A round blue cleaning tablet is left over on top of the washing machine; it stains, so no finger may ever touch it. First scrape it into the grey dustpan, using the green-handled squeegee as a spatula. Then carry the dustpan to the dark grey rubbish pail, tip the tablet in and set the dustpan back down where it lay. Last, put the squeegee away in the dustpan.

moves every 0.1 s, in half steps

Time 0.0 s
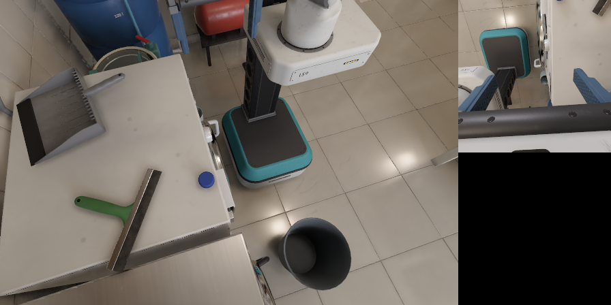C566 R496572334500600500404500471110e554480398

R500500500500500500460
R490504503500504500460
R473514508498512500460
R450524515496520499460
R430532520496528499461
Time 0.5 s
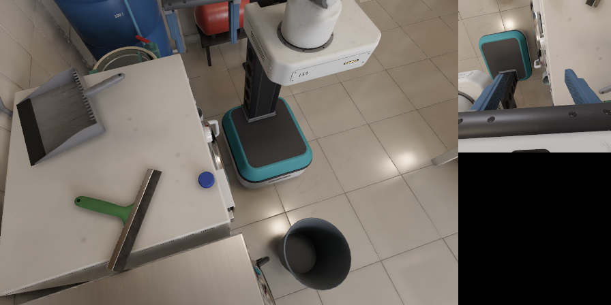C566 R488576337500600498402500482081e551481396

R415540524494536499500
R403546528492540501500
R396548533492542501500
R396550533492542501500
R396550533490542503500
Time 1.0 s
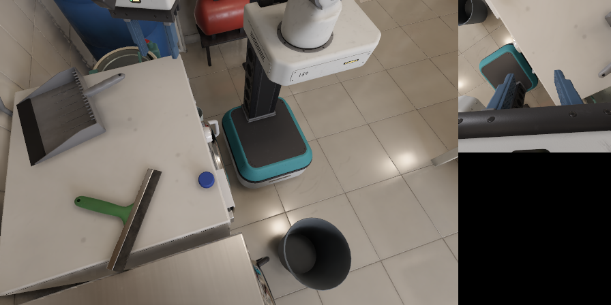C566 R461589345499600490402501520055e535483388

R396550533491542505500
R394550536491542505500
R394552534491542507500
R396552533491542507500
R396552535489540508500
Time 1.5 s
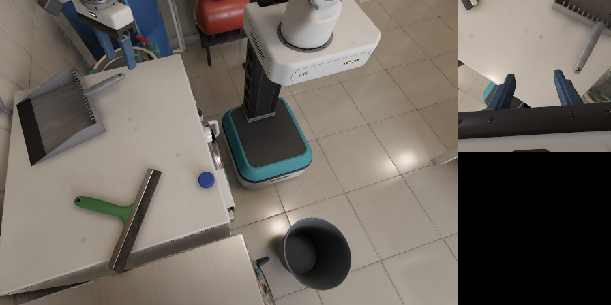C566 R433603355489598484417500556055e514491386

R396554535489540510500
R396556535492540511500
R401556530492536511500
R409556527491532509500
R422554521493528509500
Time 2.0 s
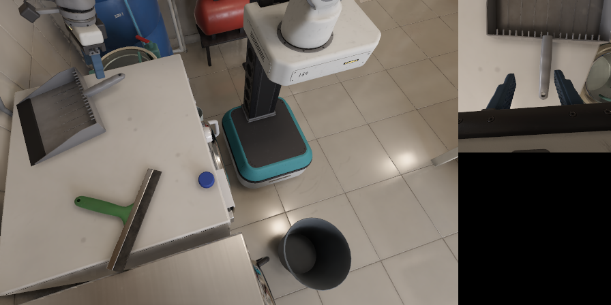C566 R407618364476595481440501580055e493503387

R437552513497520508500
R456546504499512506500
R474538500498506502500
R488524498498504502500
hold
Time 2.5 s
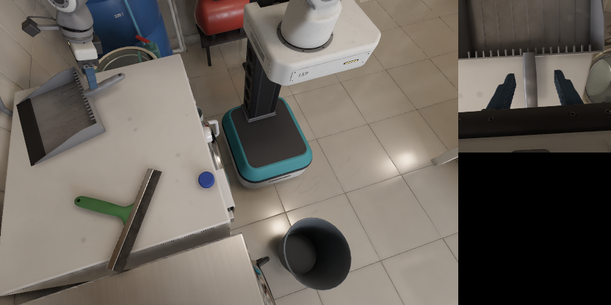C566 R398628365471594482448500585055e484512387

hold
hold
R500500498
R496504488500502500500
R495508480500506498500
R493520481
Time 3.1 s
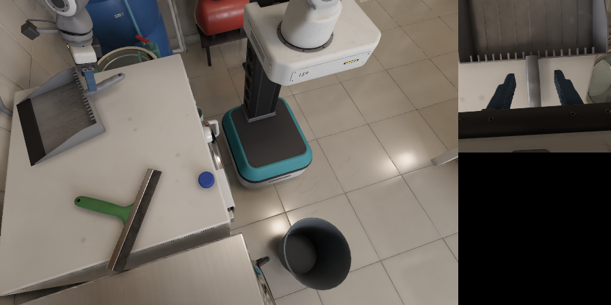C566 R397629363471594483449500586055e483513385

R490532485500502500500
R484550486
R480560487
R482556490
R489540494
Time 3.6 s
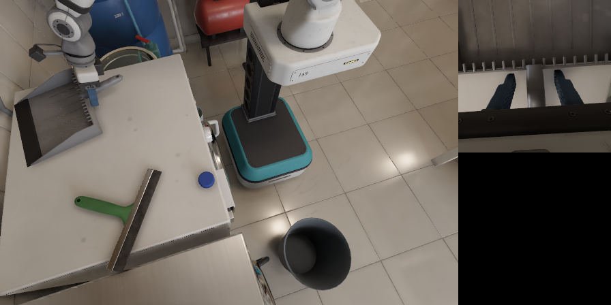C566 R393642359471594483450500587055e476522382

R493518497
hold
hold
R500500500500500500460
R500500500500500500460
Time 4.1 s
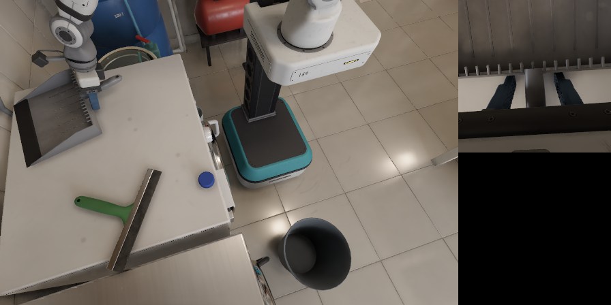C566 R392644359471594483450500587050e474524382

R500500500500500500460
R502498500500500500460
R502500500500500500463
R500500500
hold
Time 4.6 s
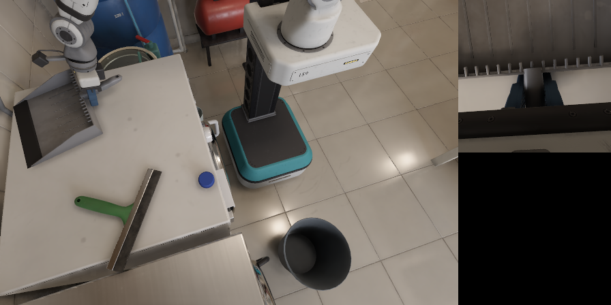C566 R392644359470594483450500587022e474524382

hold
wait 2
R508482503500496500500
R519464507500490498500
R535456515500478498500
R552462521500466498500
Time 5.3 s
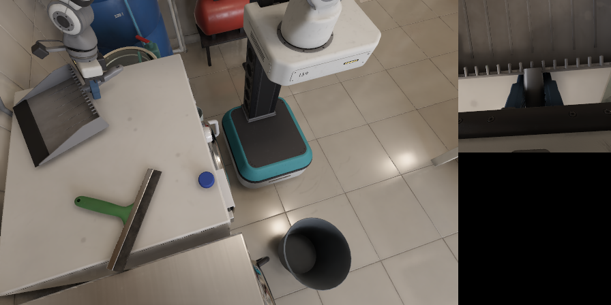C566 R398637361475595480439501580022e478519384

R554472523500456498500
R550478521500450498500
R539482519500446500500
R533484515500444500500
R530490512500444500500
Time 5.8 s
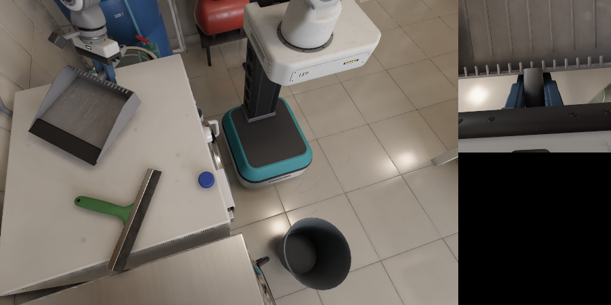C566 R410632366489595471408502540022e482513390

R530494510498444500500
R532500512498444500500
R534504513496444501500
R536508511496444501500
R536512509496446501500
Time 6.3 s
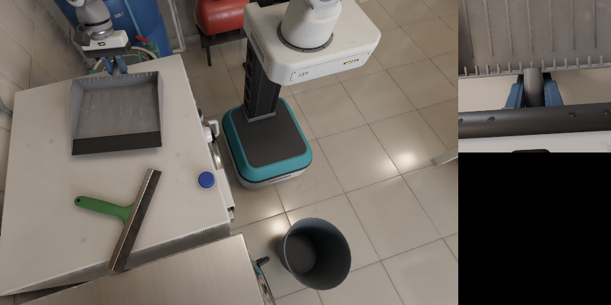C566 R419634369506595469401502487022e482513393

R535518507496450501500
R531522506496454501500
R525526504496464501500
R519528503498474500500
R510530503498486500500
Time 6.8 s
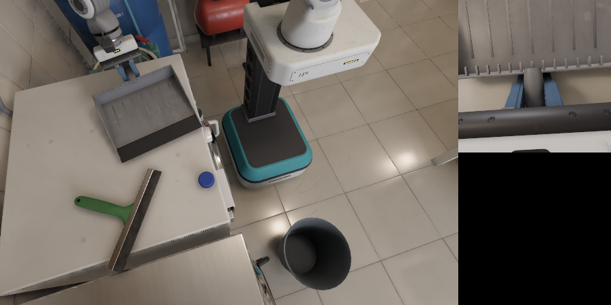C566 R426641370516594471412500453022e479516392

R506526501498494498500
R502514500498498498500
hold
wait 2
R500500500502500500528
hold
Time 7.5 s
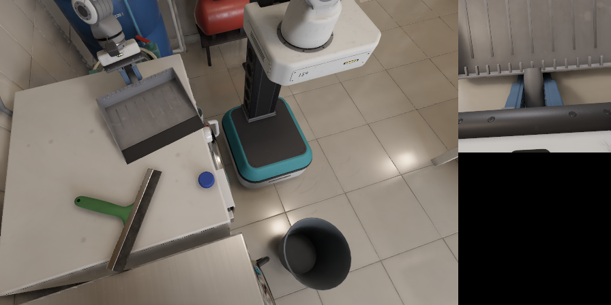C566 R426644370516594470413500452022e477519393

hold
hold
hold
hold
hold
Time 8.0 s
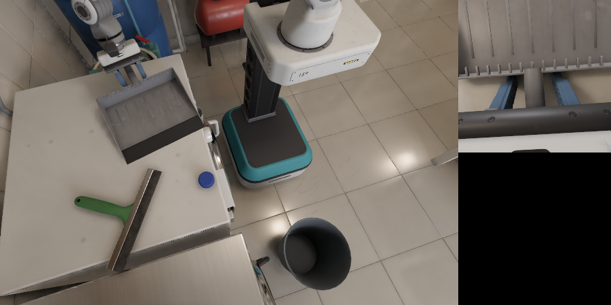C566 R426644370517594470413500452050e477519392

hold
R499488504500500500511
R495466511
R490446518
R487432522
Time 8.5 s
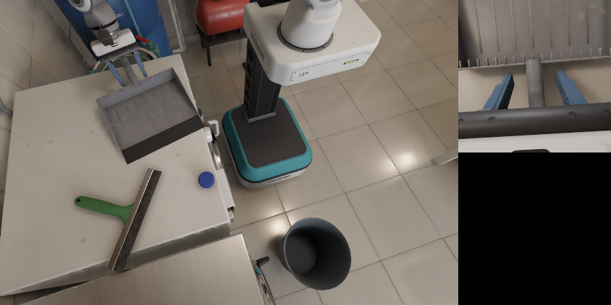C566 R425635373516594470412500452061e480515394

R488434516
R492448503500498500500
R495468480500492502500
R495482452501486504500
R495492424499480506500
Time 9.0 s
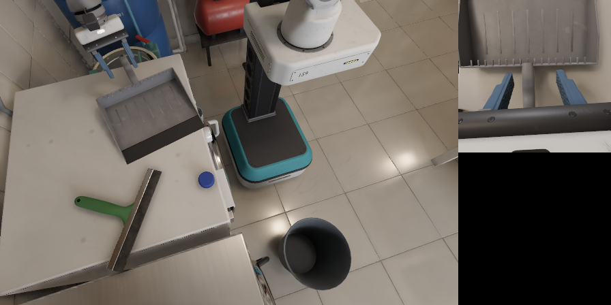C566 R423625368516595472416498445061e484511393

R496500400499476508500
R495504383499472510500
R496506377497472510500
R496508377498472512500
R497510379498472512500
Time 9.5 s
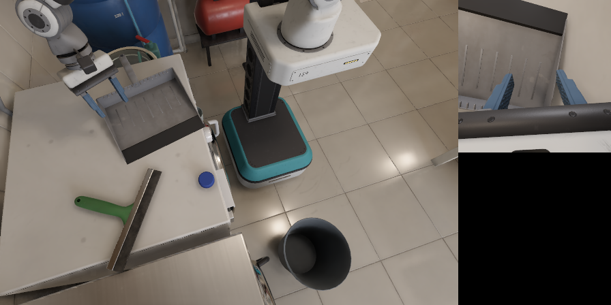C566 R422626336514596475434490425061e484515376

R496510377496472513500
R498512377495472511500
R499514379494472511500
R499518379494472513500
R499518381494474513500
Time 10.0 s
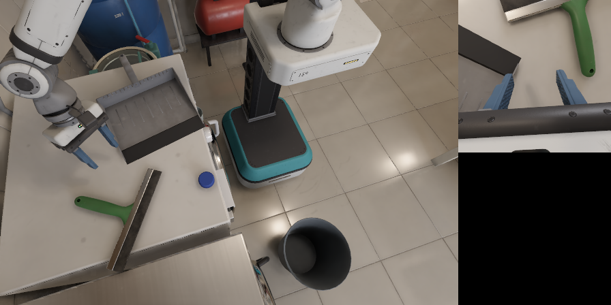C566 R421630302510596475458481411061e483525358

R501518385492476513500
R501520397492480511500
R500518415493484509500
R497516436495488507500
R496514456497492505500
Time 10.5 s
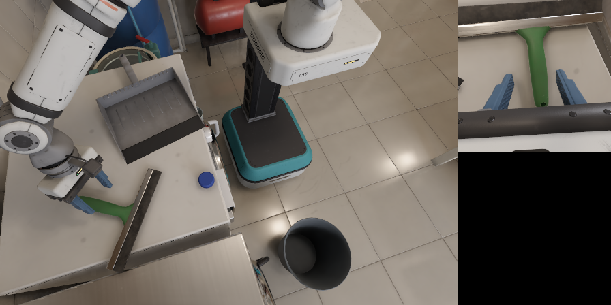C566 R421635279506596472475474407061e483537345

R498510474
R499504490498500500500
hold
R500500502
hold
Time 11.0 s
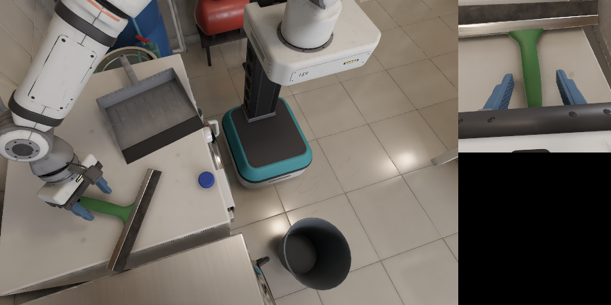C566 R421636276506595471475473407061e483539344

R502506500504500499500
R502514500514498496500
R506526497523498495500
R507532493529498494500
R507530495527498492500
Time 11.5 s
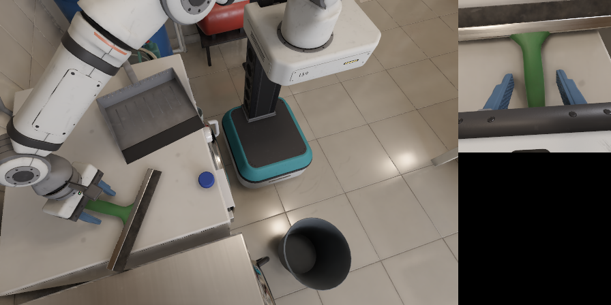C566 R422642276511599488476491403061e482549339

R504524499521498495500
R502514500514498496500
R502504500
hold
hold
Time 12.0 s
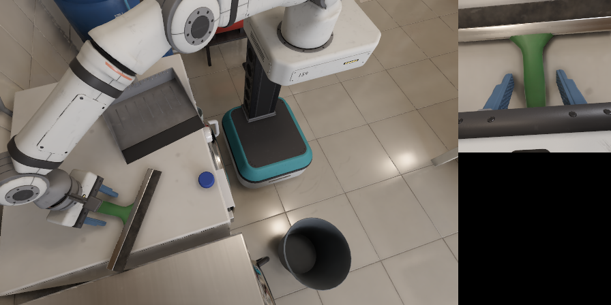C566 R422644276514599497477500403061e482560335

hold
R500502500
R500506500
R500508500
R500508500
R500508500
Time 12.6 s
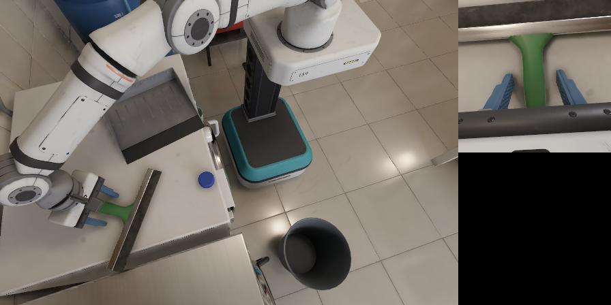C566 R422646275514599496477500403061e482560335

R500512500
R500500500
hold
hold
hold
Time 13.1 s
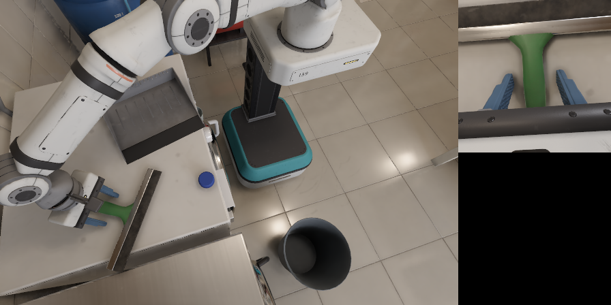C566 R422646276514599496477500403061e482560335

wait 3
R500498500500500500460
R500498500500500500460
R500498500500500500460
R500500500500500500460
R500500500500500500460
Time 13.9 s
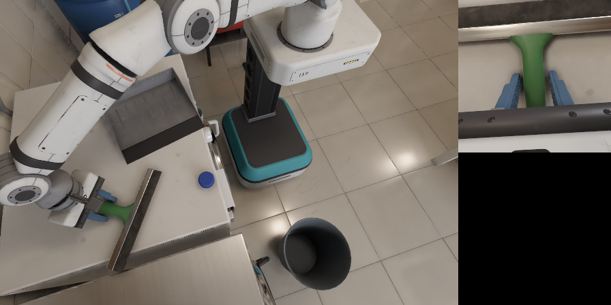C566 R422645275514599496477500403035e482560335

R500500500500500500460
hold
hold
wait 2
R512480502500504502500
R529462504502510502500
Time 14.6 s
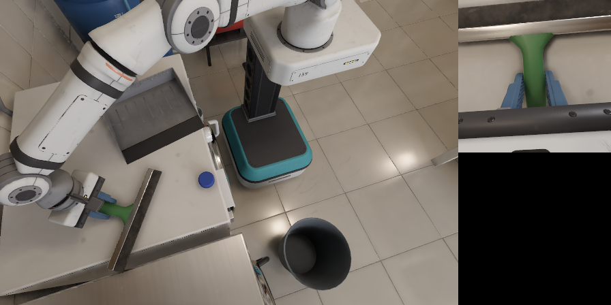C566 R423645276513599497476500403029e482557335

R550456509503522504500
R569464514503536504500
R586470520505546505500
R595478527507552505500
R597488528505552505500
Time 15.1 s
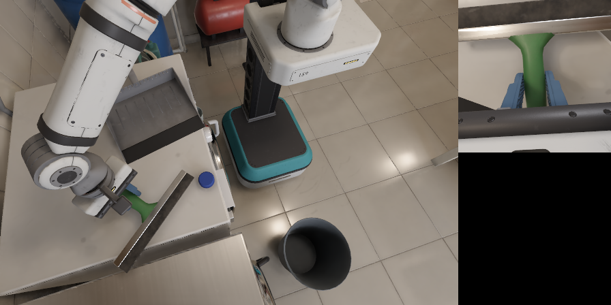C566 R443636280507600496443501418029e495530338

R591494529505550503500
R579498527505542503500
R564500521503534504500
R547500515502526502500
R532500512500516500500
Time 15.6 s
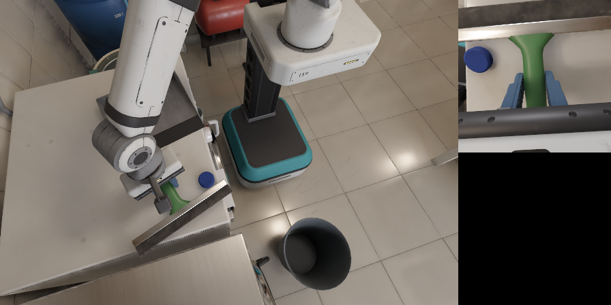C566 R462636286502600497417500444029e506516341

R515500506500508500500
hold
hold
R500510500505500503500
R500520498509500505500
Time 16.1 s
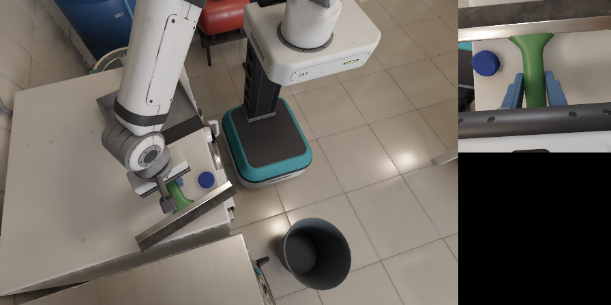C566 R464636287501600498415500447029e507516340

R501524496509498505500
R500518500507498505500
R490510518505500503500
R477502538
R467498551
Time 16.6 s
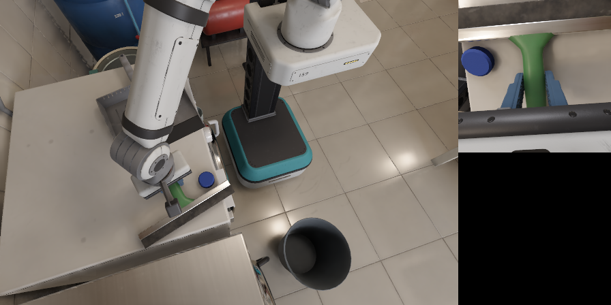C566 R462641290497600504416500446029e506518339

R462498560
R461498562
R461498562
R462498558
R467500553
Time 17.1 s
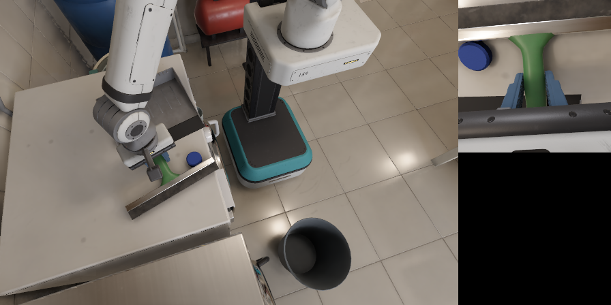C566 R452641307498600504416500447029e500515347

R473500540
R482498529
R492498515
hold
hold
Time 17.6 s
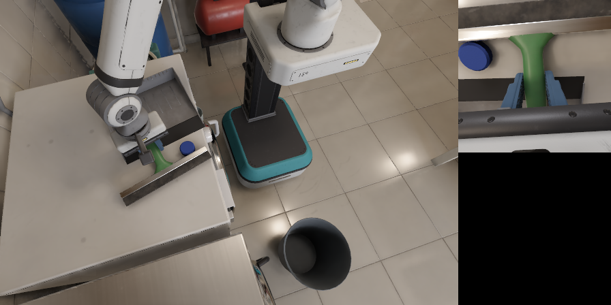C566 R447641313497600504415500447029e498515351

R494504513496508499500
R488508528493512497500
R485506537493508497500
R485498535498504498500
R490486526
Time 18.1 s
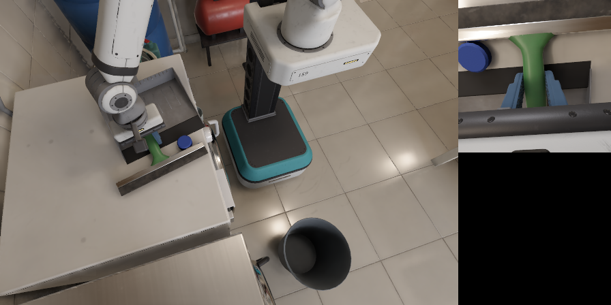C566 R445642320499600501412500452029e495514355

R490476518
R490472518
R487472522
R486474526
R484478529
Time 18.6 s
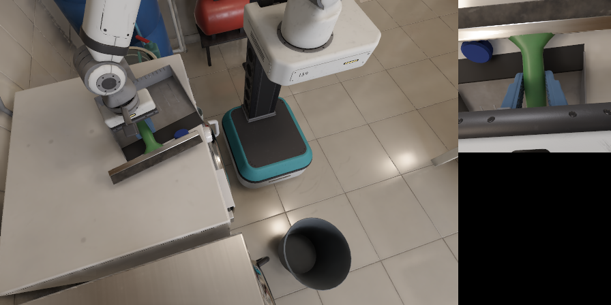C566 R442635326499600501412500452029e496510360

R482484529
R482490529
R484492531
R486492528
R492494515
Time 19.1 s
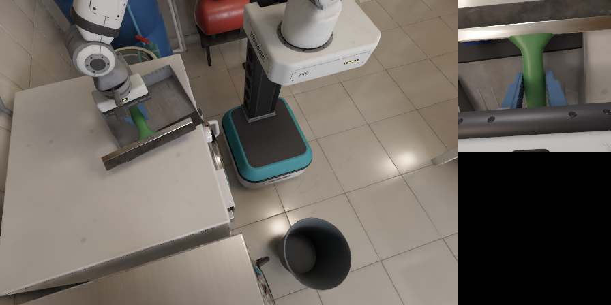C566 R437632334499600501412500452029e495509365

R500496500
R511498480
R518500469
R516506471
R511510480
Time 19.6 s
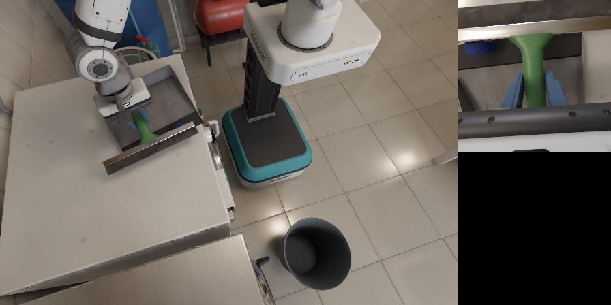C566 R440633329499600501412500452029e496509363

R505514491
R500516500
R488510518
R479502537
R473494550
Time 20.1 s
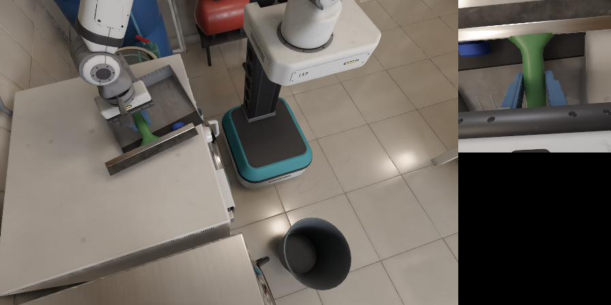C566 R438636332499600501412500452029e494510363

R471492553
R471490553
R473490548
R477492540
R484494529
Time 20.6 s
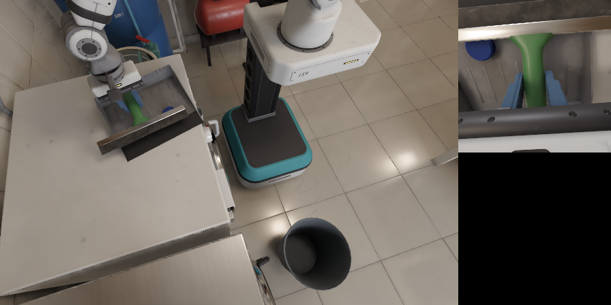C566 R431634346499600501412500452029e491510371

R492496515
hold
hold
hold
R504486485498502500500
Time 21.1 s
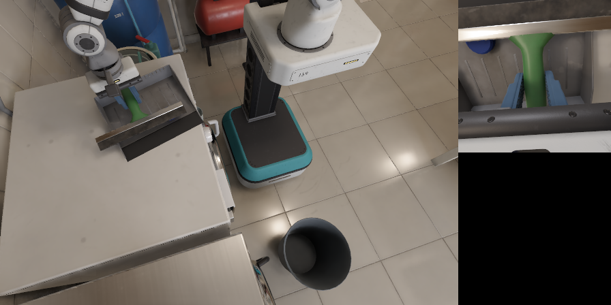C566 R430633347499600501412500452029e491509372

R512474468498508500500
R525472446498518498500
R534478426496530499500
R541488409492540499500
R550498398490546497500
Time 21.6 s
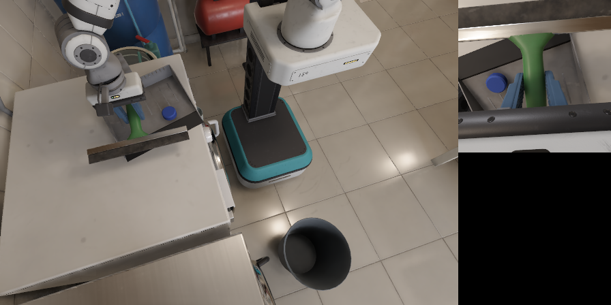C566 R438628328499600497403499477029e497507366

R551510394490546497500
R548518396490546497500
R545522407490544497500
R541524417490538499500
R532528431492532501500
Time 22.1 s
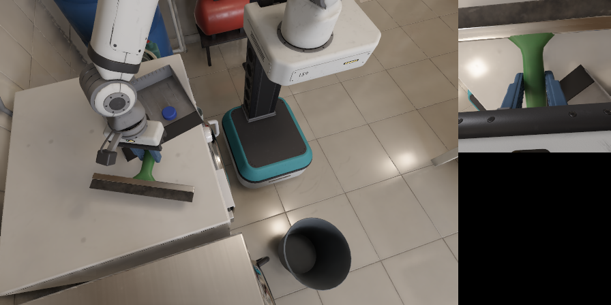C566 R450633303498599489401499517029e501510353

R526532442494528501500
R520538459496520501500
R512542474496512501500
R506540487498506500500
R501530496
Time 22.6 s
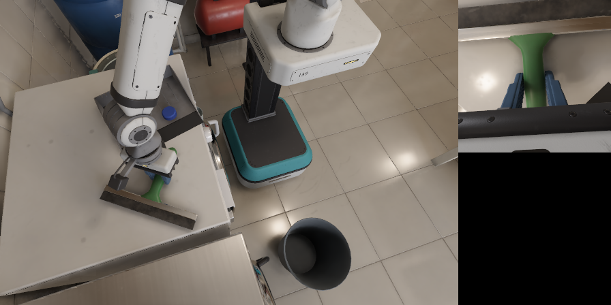C566 R454644294495599487405500530029e501517345

R500516500
hold
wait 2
R500500500500500500521
hold
hold
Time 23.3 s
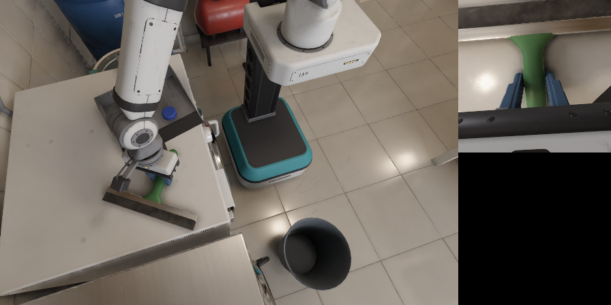C566 R454645294495599487405500530036e500518344

hold
hold
hold
R500494502500500500505
R503474504
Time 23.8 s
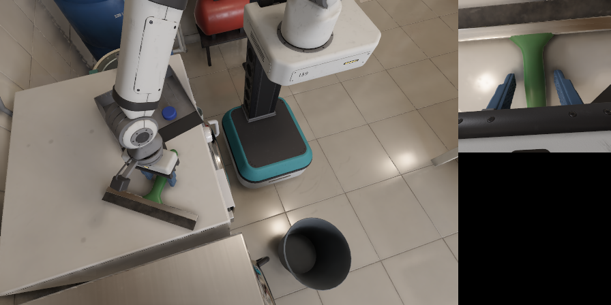C566 R454644294495599487405500530055e500518345

R503452506
R501438508
R498434512
R490448526498492498500
R481466547497484496500
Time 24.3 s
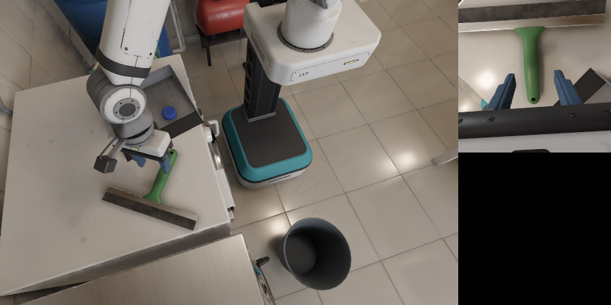C566 R453629299496599485404500526055e505509352

R466480574495476497500
R455486595495470497500
R451490608495466497500
R450492614494464499500
R452492616494464499500
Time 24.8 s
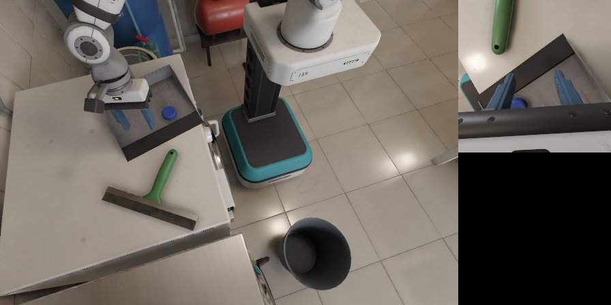C566 R441626327504598480400503497055e498505367

R454494618494464499500
R454496618492466497500
R457500619492466497500
R458500617490466499500
R461502609490468499500
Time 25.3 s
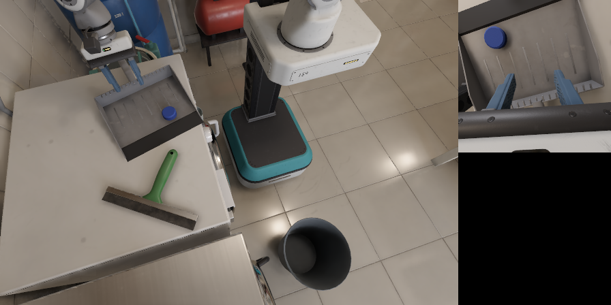C566 R429625359513596474406503465055e490507385

R467504594492472499500
R473506577492476499500
R480506557494482501500
R483506539496488501500
R493502519
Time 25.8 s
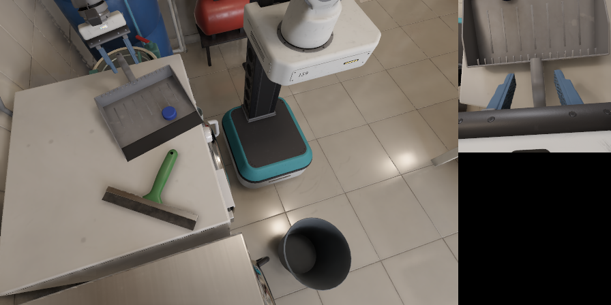C566 R423627376518594471414500449055e483512396

hold
hold
hold
R503522492
R506544485
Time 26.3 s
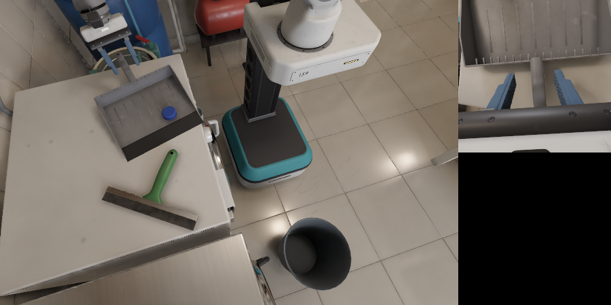C566 R424630375518594471414500449055e482512396

R507560479
R509562478
R509552480
R506538485
R503520492
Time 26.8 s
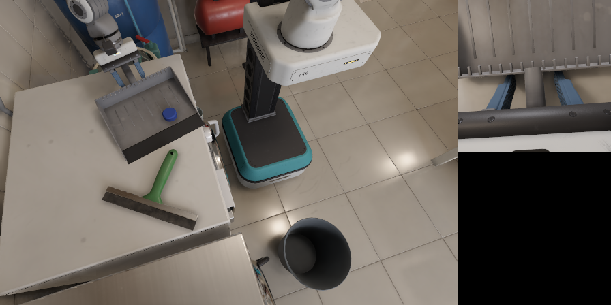C566 R425643370518594471414501449055e476519392

R502506498
hold
R500500500500500500460
R500500500500500500460
R500500500500500500460
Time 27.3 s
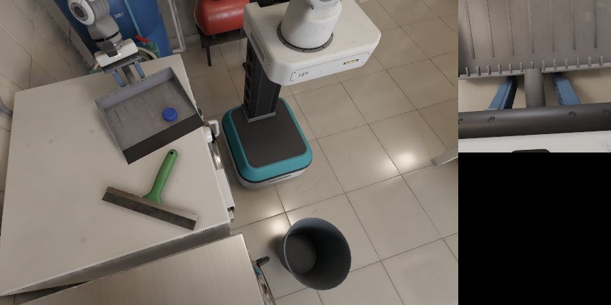C566 R425644370518594471414500449046e476520392

R500498500500500502460
R500498500500500500460
R500500500500500500467
hold
hold
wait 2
